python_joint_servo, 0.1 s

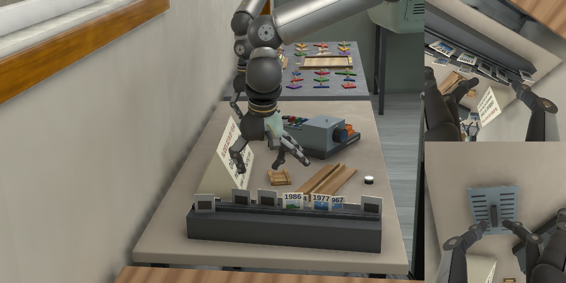R joints 89 42 -124 99 -55 -6 -35, 486 -263 79, 0 0 -100, -100 1 0, 26, tips 0 -23 145, 23 102 129, 0 21 147, -23 102 129. L joints 97 59 -121 66 -64 29 -75, 558 491 194, 3 -27 -96, 99 10 0, 59, tips 0 39 145, 23 -102 129, 0 -37 146, -23 -102 129. Torso joints 842. Base. Camera 733 1723 702, -6 -94 -34, -100 8 -6
right.servo_j([1.549, 0.735, -2.173, 1.724, -0.958, -0.107, -0.603])
right.gripper.move(0.026)
right.move_thumb(0.000, -0.023, 0.145)
right.move_index(0.023, 0.102, 0.129)
right.move_middle(0.000, 0.021, 0.147)
right.move_ring(-0.023, 0.102, 0.129)
left.servo_j([1.697, 1.032, -2.107, 1.144, -1.122, 0.500, -1.302])
left.gripper.move(0.059)
left.move_thumb(0.000, 0.039, 0.145)
left.move_index(0.023, -0.102, 0.129)
left.move_middle(0.000, -0.037, 0.146)
left.move_ring(-0.023, -0.102, 0.129)
torso.move(0.842)
base.move(0.000, 0.000, 0.000)

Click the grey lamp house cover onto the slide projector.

right.servo_j([1.530, 0.726, -2.174, 1.707, -0.944, -0.113, -0.610])
right.gripper.move(0.027)
right.move_index(0.023, 0.103, 0.129)
left.servo_j([1.696, 1.031, -2.107, 1.143, -1.122, 0.501, -1.302])
left.gripper.move(0.060)
left.move_thumb(0.000, 0.040, 0.145)
left.move_middle(0.000, -0.038, 0.146)
left.move_ring(-0.023, -0.103, 0.129)
